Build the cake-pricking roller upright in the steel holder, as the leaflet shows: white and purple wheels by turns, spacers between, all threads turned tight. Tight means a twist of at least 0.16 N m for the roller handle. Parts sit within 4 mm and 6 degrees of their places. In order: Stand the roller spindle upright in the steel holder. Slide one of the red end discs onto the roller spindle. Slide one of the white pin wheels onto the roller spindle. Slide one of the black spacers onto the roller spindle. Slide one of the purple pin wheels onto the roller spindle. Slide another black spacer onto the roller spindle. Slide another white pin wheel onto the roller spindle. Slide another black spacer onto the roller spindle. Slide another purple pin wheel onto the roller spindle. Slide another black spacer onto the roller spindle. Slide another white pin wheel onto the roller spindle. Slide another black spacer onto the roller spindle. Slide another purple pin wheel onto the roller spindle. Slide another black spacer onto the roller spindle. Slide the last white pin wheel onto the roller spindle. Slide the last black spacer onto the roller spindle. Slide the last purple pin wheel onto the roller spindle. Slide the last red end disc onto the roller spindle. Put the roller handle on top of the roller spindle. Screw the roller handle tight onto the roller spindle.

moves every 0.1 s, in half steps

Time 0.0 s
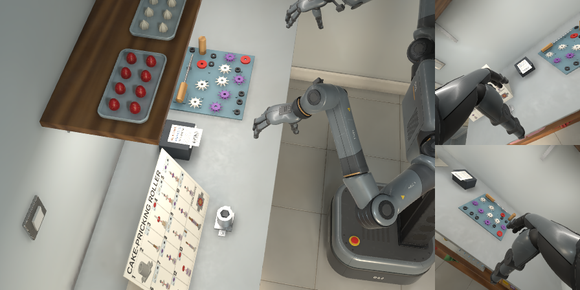C557 R586843609501600500401501513096t517487622i529606624m506607625r482607621e698805631 L551832484501600500599499486096t517513622i529394623m506393625r482393621e615830412

hold
Rm500498500
Rm500481499r501490501
Rm500456486r504458495
Ri500499500m500446464r505437468
Rm500460458r503451449
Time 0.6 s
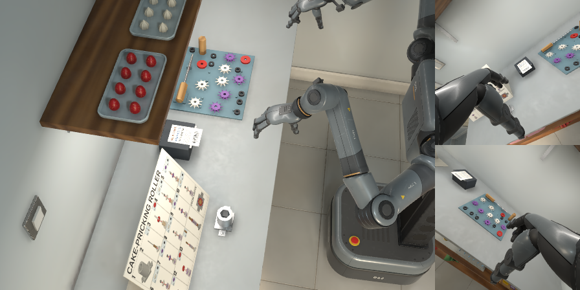C557 R586843609501600500401501513079t517487622i529605624m506561608r486561613e698805631 L551832484501600500599499486096t517513622i529394623m506393625r482393621e615830412

Rm500483471r501479456
Rr500497478
Rm500499494r500500492
Rm500500495
B504500504
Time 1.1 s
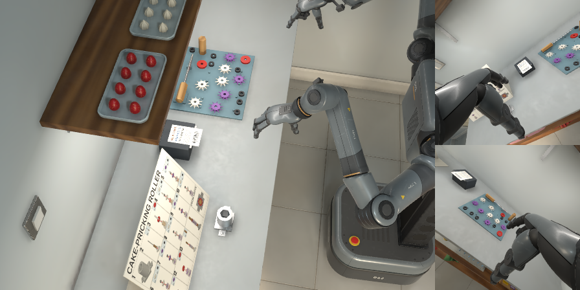C557 R586843609501600500401501513071t517487622i529605624m506544577r487540567e698805631 L551832484501600500599499486096t517513622i529394623m506393625r482393621e615830412

B514500515
B528501531
R490504497 L490506497 B541502547
L488508493 B551503557
R489502494 B557503562
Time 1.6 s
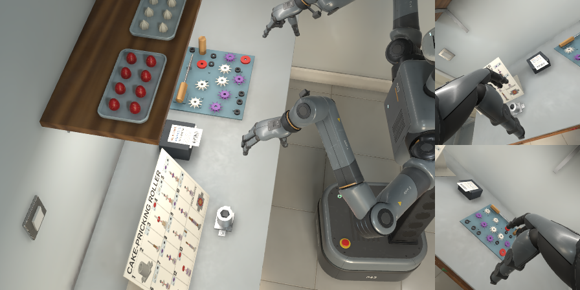C557 R558843595500600499400500500071t517487622i529605624m506544575r487540567e666805631 L539832466501600500600499499096t517513622i529394623m506393625r482393621e612830402

B561504564
B561504564
B556503559
B549502551
B539502541
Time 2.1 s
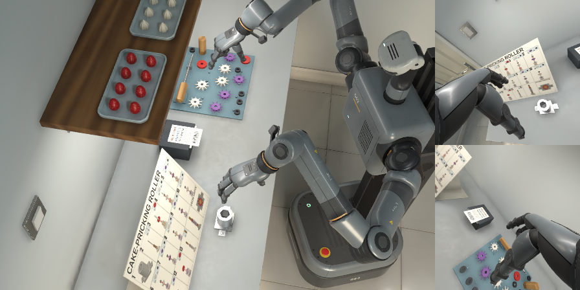C557 R510843560501600500403501477071t517487622i529605624m506544575r487540567e607805620 L521833430501600501598499522096t517513622i529394623m506393625r482393621e608830385

R508498503 B526501528
R509496504 L508494506 B512501512
R510496507 L507494508
hold
hold
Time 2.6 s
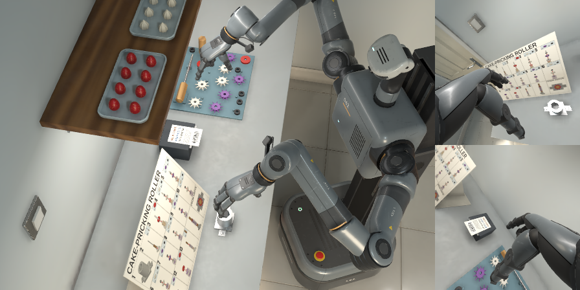C557 R502843552501600500404501473071t517487622i529605624m506544575r487540567e595805616 L520832423500600501596499527096t517513622i529394623m506393625r482393621e607830382

hold
hold
hold
hold
hold
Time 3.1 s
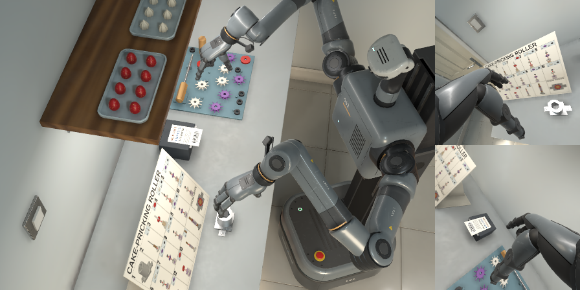C557 R502843551501600500404501473071t517487622i529605624m506544575r487540567e595805616 L520832422501600501596499527096t517513622i529394623m506393625r482393621e607830382

hold
B500500500
hold
hold
Re503488500 Le504494498
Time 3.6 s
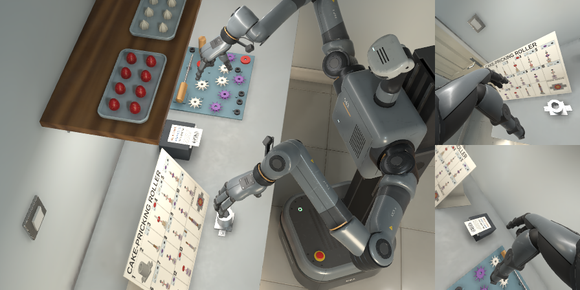C557 R502843551501600500404501472071t517487622i529605624m506544575r487540567e595805616 L520832422501600501596499527096t517513622i529394623m506393625r482393621e607830382

R500502500e503478500 L500502500e505490496
Re503474500 Le508488496
Re503474500 Le508486496
Re503470500 Le508484496
Re503466500 Le508482496
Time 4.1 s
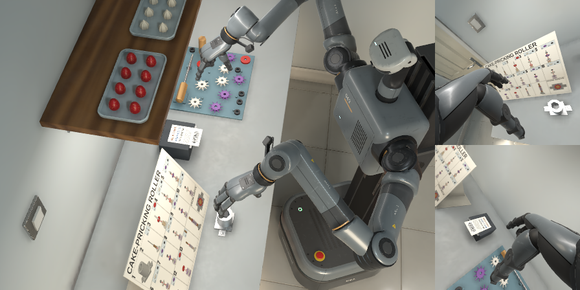C557 R502843551501600500404501472071t517487622i529605624m506544575r487540567e596798616 L520832422501600500596499527096t517513622i529394623m506393625r482393621e609826381

Re501464498 Le511480496
Re500462500 Le511478496
Re498460499 Le511476496
R498500499e497460500 Le511474496
Re494462501 Le511474496
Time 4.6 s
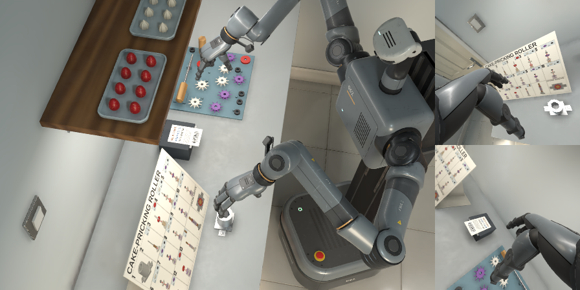C557 R502843551501600500404501473071t517487622i529605624m506544575r487540567e596788616 L520833422501600500596499527096t517513622i529394623m506393625r482393621e612820379

Re494462501 Le511474496
Re494464501 Le510474497
Re493466502 Le510476497
Re492466501 Le510474497
R500500500e490468503 Le508474499
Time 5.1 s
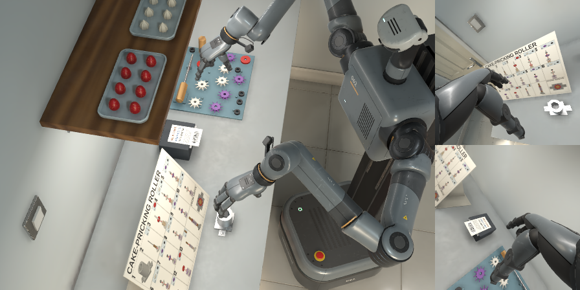C557 R502843551501600500404501472071t517487622i529605624m506544575r487540567e594778616 L520833422501600501596499527096t517513622i529394623m506393625r482393621e615813379

Re490470503 L500500500e508472499
Re490472503 Le508474499
R499500502e490476503 Le508476499
Re489478504 Le507476500
Re489480504 L500500500e506478499
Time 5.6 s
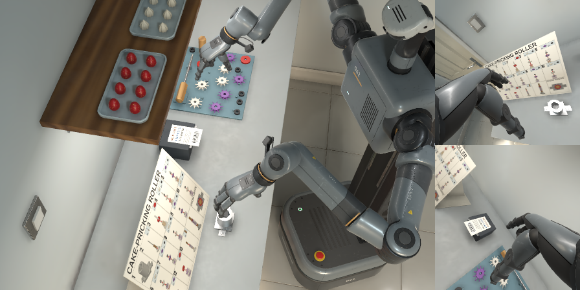C557 R502843551501600500404501472071t517487622i529605624m506544575r487540567e591771617 L520833422501600500596499527096t517513622i529394623m506393625r482393621e617806378

R500498500e490482503 Le504480501
R500500500e493486502 L500500500e504484501
Re494488501 L500498500e503486500
Le503490500
R500498500
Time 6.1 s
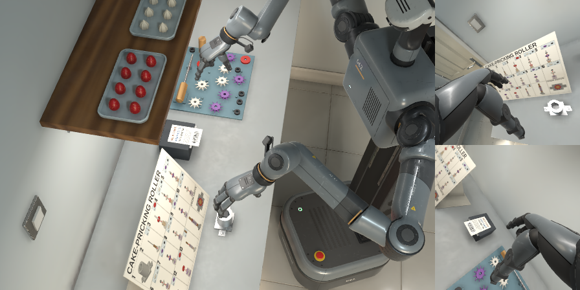C557 R502843551501600500404501472071t517487622i529605624m506544575r487540567e589768618 L520832422500600501596499527096t517513622i529394623m506393625r482393621e618802378

hold
hold
hold
R493508510496506499500t500504501i499491501 L510506487
R483520522492512497500t500509502i499486502 L521516476
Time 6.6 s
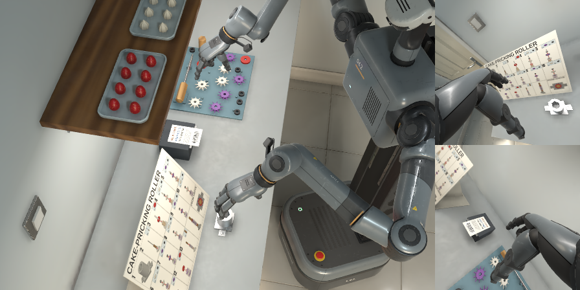C557 R501844553501600498403501475065t517490623i528599625m506544575r487540567e589768618 L521834421501600501596499527096t517513622i529394623m506393625r482393621e619802378

R472532537489518494500t500510501i499485501 L533526460
R464540545486524495500t500512500i499487500 L542534447
R459548552484528495500t500512500i499489500e485526504 L548540439
R457550555482530494500t500512500i500495500 L552544434
R454550555482530494500t500511500i500495500 L549542437
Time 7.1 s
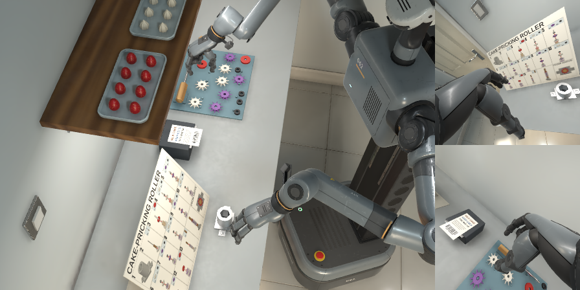C557 R491856565505598483400505499038t517508624i527582625m506544575r487540567e586774619 L533844405500600501596500527096t517513622i529394623m506393625r482393621e638796374

R457554558483530492500t500505500 L545538443
R455552557483530492500t500503500i500497500 L534528458
R457550555482530494500t500502500 L523520472
R457550555482530494500t500498500i500499500 L511510486
R457552558483530492500t500504500i500493499m500500499r500500499
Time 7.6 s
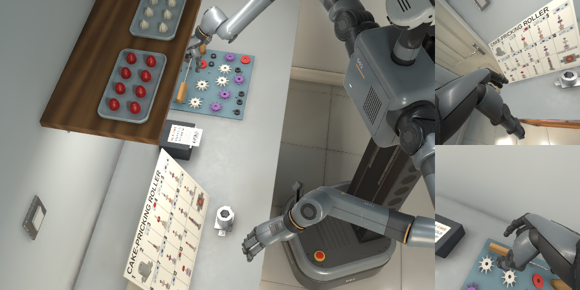C557 R479871580505594465404514525032t517512624i526578625m506544575r487540567e581787618 L540849397500600501596500527096t517513622i529394623m506393625r482393621e649789374

R459558552485528494500t500502500i500499500m500499500r500500501
R465566544486526495500i500502500m500500501r500500501
R477572530491516498500m500500501
R489574514497508500500
R496562505
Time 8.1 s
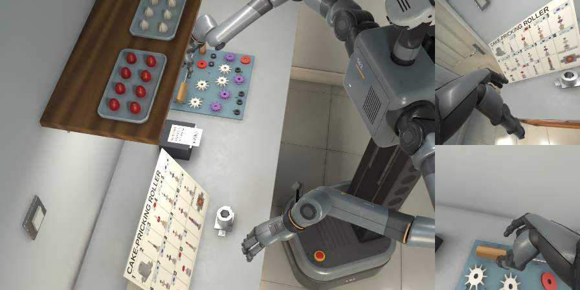C557 R472889588502590456410521538030t517515624i526578625m506544575r487540567e575801615 L540849397500600501596500527096t517513622i529394623m506393625r482393621e649789374

R499544502
R500522500
hold
R500500500500500500500 L501500498499500502500
hold
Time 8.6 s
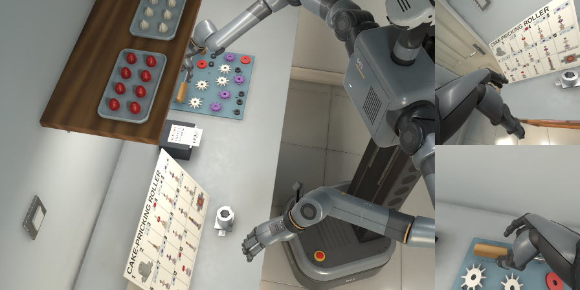C557 R472894588502590457410520538030t517515624i526578625m506544575r487540567e574806613 L540850397500600500596500527096t517513622i529394623m506393625r482393621e649789374

hold
R504512498 L500498500
R505526496e496508495
R507536498
R504534498
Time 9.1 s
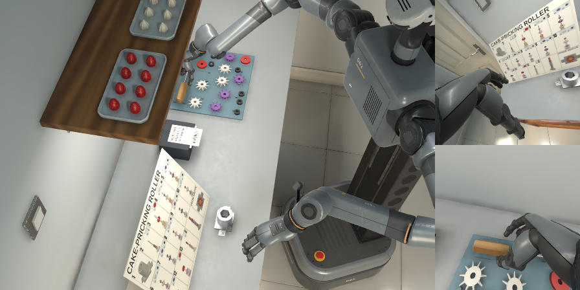C557 R473899587502590457410520538030t517515624i526578625m506544575r487540567e574808612 L540849397500600500596500527096t517513622i529394623m506393625r482393621e650788374

R506534499
R503526500t500503500i500497500
R503516500t500505500i500495500
R503506500
Rt500504500i500495500
